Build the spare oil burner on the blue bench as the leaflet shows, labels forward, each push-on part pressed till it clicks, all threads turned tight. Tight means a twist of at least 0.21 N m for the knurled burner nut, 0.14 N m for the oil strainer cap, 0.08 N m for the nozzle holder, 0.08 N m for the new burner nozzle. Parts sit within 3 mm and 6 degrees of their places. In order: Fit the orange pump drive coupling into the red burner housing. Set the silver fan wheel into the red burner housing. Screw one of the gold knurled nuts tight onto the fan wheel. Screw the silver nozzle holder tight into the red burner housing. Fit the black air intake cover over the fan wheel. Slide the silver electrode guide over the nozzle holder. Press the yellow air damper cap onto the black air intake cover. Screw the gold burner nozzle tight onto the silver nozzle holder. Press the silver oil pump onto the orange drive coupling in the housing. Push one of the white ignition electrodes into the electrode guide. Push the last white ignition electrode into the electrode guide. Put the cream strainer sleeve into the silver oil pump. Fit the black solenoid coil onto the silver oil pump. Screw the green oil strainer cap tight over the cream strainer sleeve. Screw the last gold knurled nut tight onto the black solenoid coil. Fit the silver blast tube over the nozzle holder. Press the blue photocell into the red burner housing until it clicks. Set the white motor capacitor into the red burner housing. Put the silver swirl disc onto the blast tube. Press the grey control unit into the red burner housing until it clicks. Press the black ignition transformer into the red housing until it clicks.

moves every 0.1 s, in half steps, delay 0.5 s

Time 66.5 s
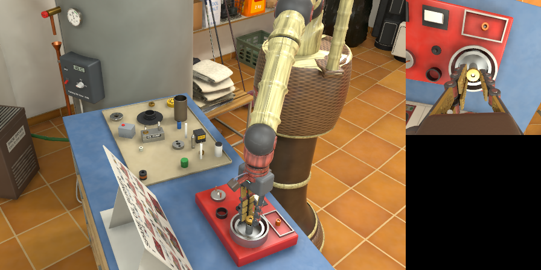C534 R541718467501600501556500417025e569592552

R500498504498616499500
R500498504500616500500
R502498505500616500500
R502498505498616499500
R502498505498616499500
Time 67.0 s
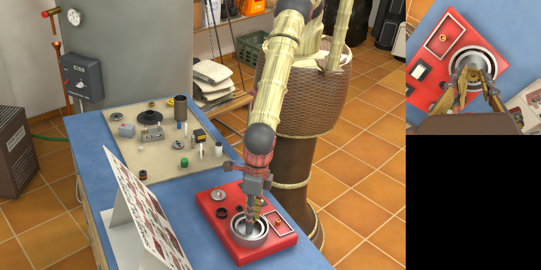C534 R541718467501600500459500409025e569592552

R502498505498616499500
R502498505499616497500
R502498505499618497500
R502498505499618497500
R504498506498616499500
